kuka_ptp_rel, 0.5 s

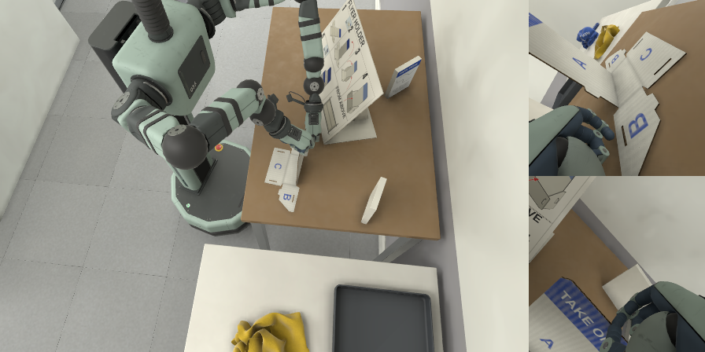R joints 122 25 68 119 67 18 -4, 485 -72 194, 3 1 -100, 99 11 3, 0, tips 15 36 88, 16 46 88, 5 38 52, -8 36 47. L joints 102 29 32 102 -7 -1 -89, 473 73 1, 5 -11 -99, -37 92 -12, 29, tips 12 -10 91, 13 -67 91, 5 -37 62, -8 -34 56. Torso joints 779. Base. Camera 636 -551 1110, -21 36 -91, 92 39 -7

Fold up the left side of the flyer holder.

R: PTP_REL {A1 0.09, A2 0.00, A3 0.04, A4 0.23, A5 0.11, A6 0.03, A7 0.24}
L: PTP_REL {A1 0.47, A2 3.50, A3 0.43, A4 2.16, A5 -3.24, A6 -0.29, A7 -0.60}
L: GRIP(27.4)
L: SET_thumb({thumb_x 1.7, thumb_y -1.4, thumb_z -1.0})
